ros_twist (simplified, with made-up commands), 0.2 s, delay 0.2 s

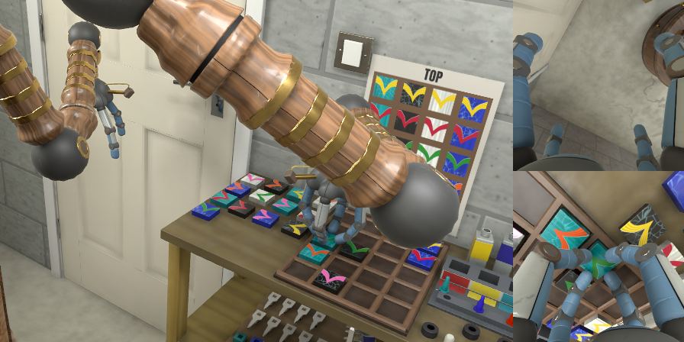R 634 -277 838, 0 0 -100, 99 13 0, 33, tips 0 -27 177, 28 -1 178, 0 26 177, -27 -1 178. L 519 434 854, 0 0 -100, 0 -100 0, 195, tips 0 110 179, 110 0 179, 0 -110 179, -110 0 179. Base. Camera -280 -710 1461, 73 52 -44, 61 -78 10

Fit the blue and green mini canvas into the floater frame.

right_twist: {linear: {x: -0.022, y: 0.063, z: 0.055}, angular: {x: 0.01, y: 0.00, z: 0.32}}
right_gripper: {position: 0.048}
right_thumb: {thumb_x: 0.000, thumb_y: 0.000, thumb_z: 0.000}
right_index: {index_x: -0.005, index_y: -0.004, index_z: -0.005}
right_middle: {middle_x: 0.000, middle_y: 0.000, middle_z: 0.000}
right_ring: {ring_x: 0.000, ring_y: 0.000, ring_z: 0.000}
left_twist: {linear: {x: 0.000, y: 0.000, z: 0.000}, angular: {x: 0.00, y: 0.00, z: 0.00}}
left_gripper: {position: 0.195}
left_thumb: {thumb_x: 0.000, thumb_y: 0.000, thumb_z: 0.000}
left_index: {index_x: 0.000, index_y: 0.000, index_z: 0.000}
left_middle: {middle_x: 0.000, middle_y: 0.000, middle_z: 0.000}
left_ring: {ring_x: 0.000, ring_y: 0.000, ring_z: 0.000}
cmd_vel: {linear: {x: 0.000, y: 0.000}, angular: {z: 0.00}}
